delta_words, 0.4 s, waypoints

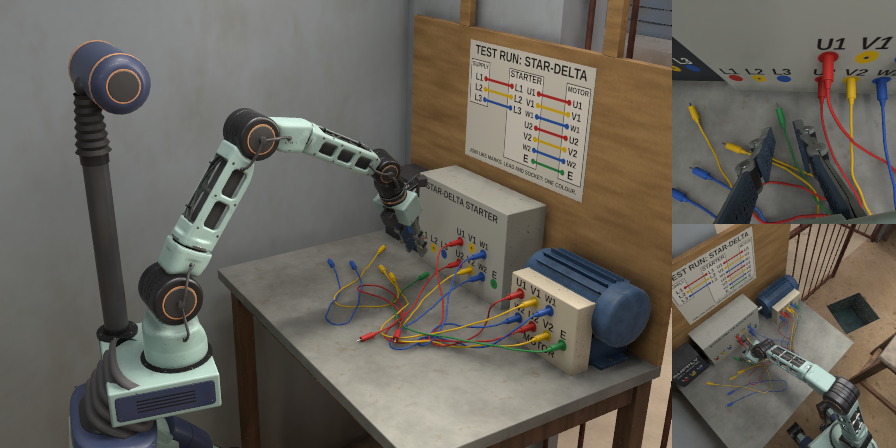R 188 835 1860, 32 87 37, 74 1 -67, 29. Base. Camera 949, 0 38 92, 100 1 0

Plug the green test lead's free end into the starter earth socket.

R right 21 down 58 away 37 ccw 3 tipright 1 B500500500
